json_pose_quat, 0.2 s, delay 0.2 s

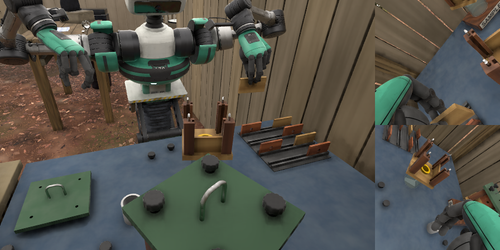R 405 -281 294, 13 -7 -99, 54 84 1, 44, tips 15 17 125, 23 76 126, 7 76 125, -10 40 66, -22 39 60. L 464 227 273, 3 20 -98, -100 8 -1, 3, tips 15 -38 124, 24 -56 126, 6 -57 125, -10 -43 56, -22 -42 51. Base. Camera 1057 -170 513, -82 26 -51, 30 95 0
{"right": {"position": [0.405, -0.281, 0.294], "rotation": [0.071, 0.280, 0.957, -0.016], "gripper": 0.044, "thumb": [0.015, 0.017, 0.125], "index": [0.023, 0.076, 0.126], "middle": [0.007, 0.076, 0.125], "ring": [-0.010, 0.040, 0.066], "little": [-0.022, 0.039, 0.060]}, "left": {"position": [0.464, 0.227, 0.273], "rotation": [0.077, -0.674, 0.732, 0.065], "gripper": 0.003, "thumb": [0.015, -0.038, 0.124], "index": [0.024, -0.056, 0.126], "middle": [0.006, -0.057, 0.125], "ring": [-0.010, -0.043, 0.056], "little": [-0.022, -0.042, 0.051]}, "base": [0.000, 0.000, 0.000]}

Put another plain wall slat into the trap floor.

{"right": {"little": [-0.021, 0.039, 0.059]}, "left": {"position": [0.475, 0.146, 0.310], "rotation": [0.080, -0.634, 0.767, 0.063], "gripper": 0.000, "thumb": [0.016, -0.051, 0.120], "index": [0.023, -0.049, 0.124], "middle": [0.006, -0.051, 0.122], "little": [-0.021, -0.041, 0.052]}}
